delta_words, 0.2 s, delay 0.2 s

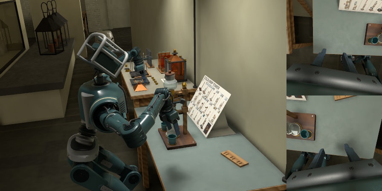R 106 691 1338, 23 97 12, 47 -1 -88, 64. L -30 628 1998, 25 97 0, 0 0 -100, 52. Base. Camera 897, -2 35 94, 100 7 0

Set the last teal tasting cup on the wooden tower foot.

R left 2 up 44 near 90 cw 6 L right 0 tipaway 0
